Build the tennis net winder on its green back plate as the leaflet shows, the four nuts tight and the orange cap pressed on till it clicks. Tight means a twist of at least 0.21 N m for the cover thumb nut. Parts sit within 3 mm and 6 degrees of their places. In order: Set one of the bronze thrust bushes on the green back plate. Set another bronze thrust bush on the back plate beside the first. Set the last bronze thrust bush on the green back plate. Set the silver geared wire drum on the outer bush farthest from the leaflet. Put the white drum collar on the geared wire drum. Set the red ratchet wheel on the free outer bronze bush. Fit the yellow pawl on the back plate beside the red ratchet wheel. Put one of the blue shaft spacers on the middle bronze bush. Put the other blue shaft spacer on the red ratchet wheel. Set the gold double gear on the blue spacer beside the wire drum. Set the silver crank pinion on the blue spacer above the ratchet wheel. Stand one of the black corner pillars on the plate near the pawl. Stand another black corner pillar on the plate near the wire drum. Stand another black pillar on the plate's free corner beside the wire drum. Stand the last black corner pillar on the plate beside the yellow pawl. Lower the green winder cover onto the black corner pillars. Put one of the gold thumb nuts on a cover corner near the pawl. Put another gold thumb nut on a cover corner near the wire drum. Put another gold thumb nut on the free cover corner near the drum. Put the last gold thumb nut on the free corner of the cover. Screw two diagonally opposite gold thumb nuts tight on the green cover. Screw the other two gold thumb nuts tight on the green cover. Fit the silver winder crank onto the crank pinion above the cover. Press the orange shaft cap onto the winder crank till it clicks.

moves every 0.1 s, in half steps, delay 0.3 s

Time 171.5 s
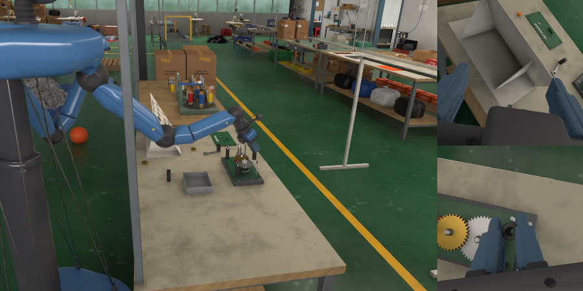C521 R553662648545584531556500417017e454630603 L382616719556554563582475449094e318648646

R509500506
R516502514
R518504515
R517506513501498497500
R510508508
R502508503500500500500
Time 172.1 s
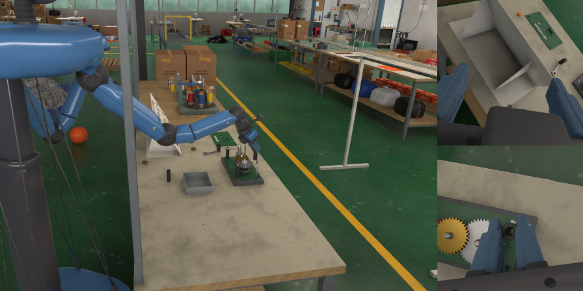C521 R555663650545584531556500417017e455628604 L382616719556554563582475449094e318648646

R500510500
R499508498
hold
R500502500
R500500500
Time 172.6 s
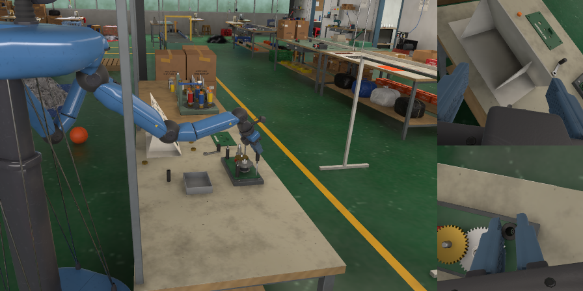C521 R558665652545584531556500417017e457626605 L382616719556554563582475449094e318648646

hold
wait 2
R500516500
R500536500
R500548500
R500552500
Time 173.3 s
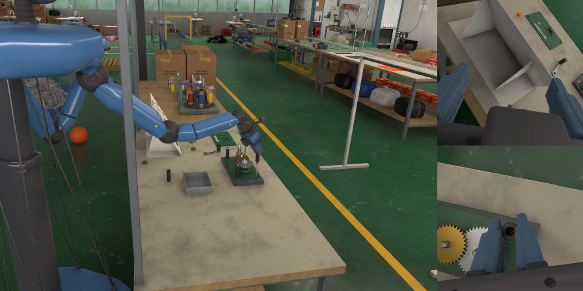C521 R558666651545584531556500417017e457627605 L382616719556554563582475449094e318648646

R500552500
R500548500
R497534499
R497520499
R500510500
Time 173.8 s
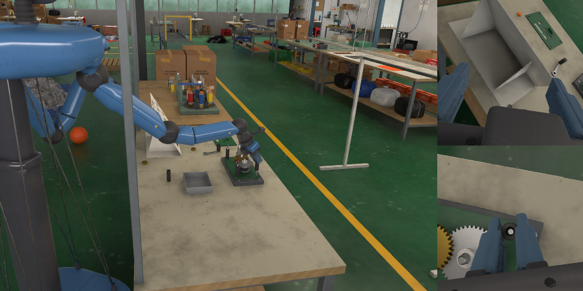C521 R558679652545584531557500418017e456627605 L382616719556554563582475449094e318648646

R500502500
hold
hold
R500500500500500500515
R500500500500500500507
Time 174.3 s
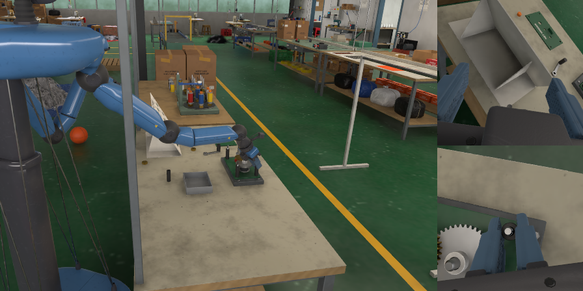C521 R557685652545584531557500417017e457627605 L382616719556554563582475449094e318648646

hold
hold
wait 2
R500496500
R500480500
R497460499
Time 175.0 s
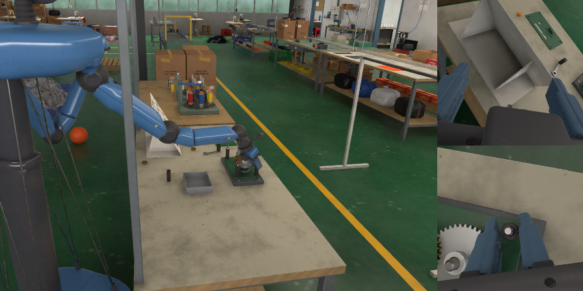C521 R558685652545584531556500417024e457627605 L382616719556554563582475449094e318648646

R492440498500498500500
R483430499498494501516
R449444496495484503500
R412468495493474504500
R397492492494468506500
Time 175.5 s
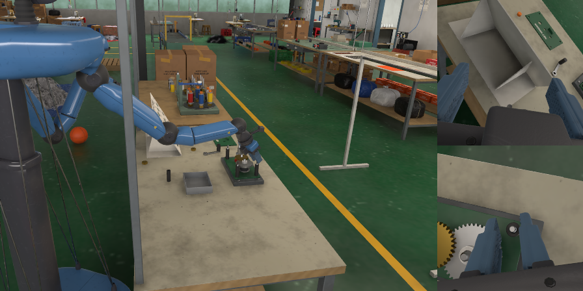C521 R556674651545584532557500418024e455628604 L382616719556554563582475449094e318648646

R393504493494466506500
R392510491494466506500
R392514491496464505500
R393514493498464504500
R393514493499464505500
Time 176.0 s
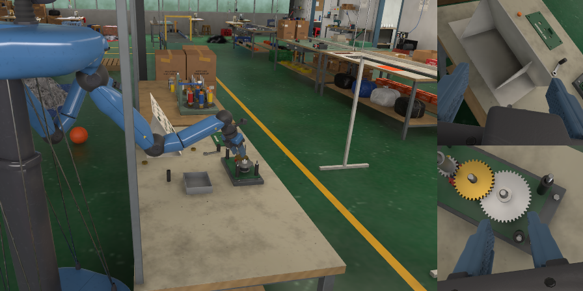C521 R532669650533587537577498436040e443640600 L382616719556554563582475449094e318648646

R391512494499464505500
R391512494499464503500
R393512493502466503500
R392512491504466502500
R390512492504464502500
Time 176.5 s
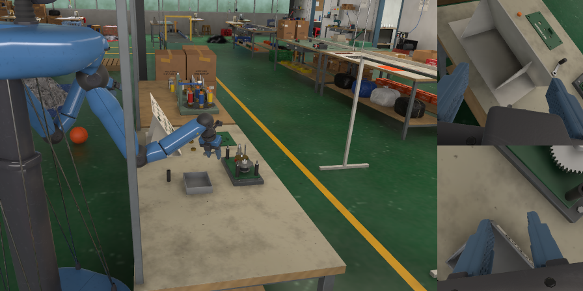C521 R502672648517588544594499465040e426650594 L382616719556554563582475449094e318648646

R391512494505464501500
R393514493507464500500
R394516492507466500500
R404520493507470500500
R421522494507476500500
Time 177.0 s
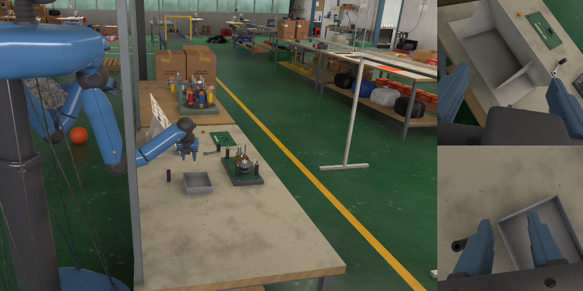C521 R472675646501587550600500497040e407656587 L382616719556554563582475449094e318648646

R447524497505484501500
R470524497503490501500
R487516498
hold
hold
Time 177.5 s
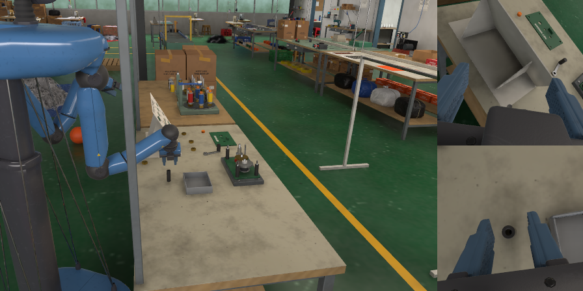C521 R451681645490584554598499519040e390657579 L382616719556554563582475449094e318648646

hold
R499512498499500503494
R499526498
R500534500
R500536500
R497530499
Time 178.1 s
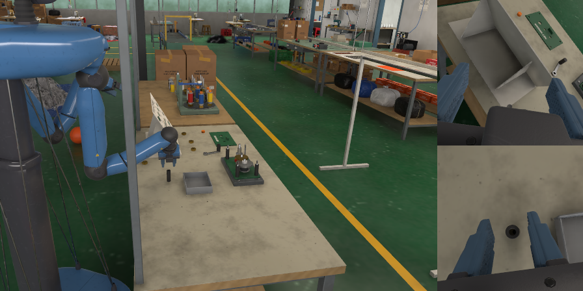C521 R450683645489584554598500520040e389657579 L382616719556554563582475449094e318648646

R499520498
R500510500
hold
hold
R500500500500500500465
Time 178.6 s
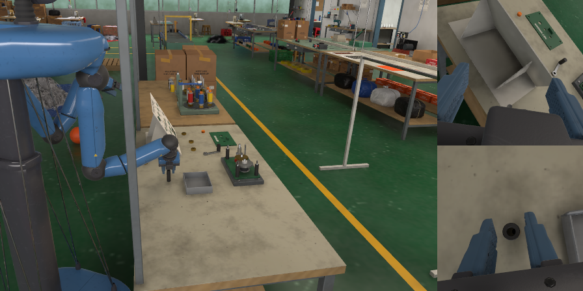C521 R450692645488584554598501520034e387657578 L382616719556554563582475449094e318648646

hold
hold
hold
hold
hold
hold
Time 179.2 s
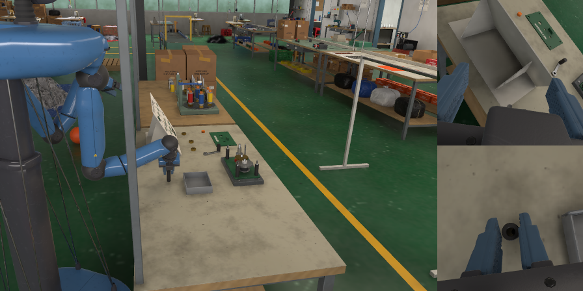C521 R450692645488584554598501520018e387657578 L382616719556554563582475449094e318648646

hold
R498480501500498500500 L500484500
R493460504501496497500 L500470500
R469454514502490492500 L500458500
R444454527503482486500 L500452500
R426456536504474484500 L499458498
R416460539505472481500 L499470498
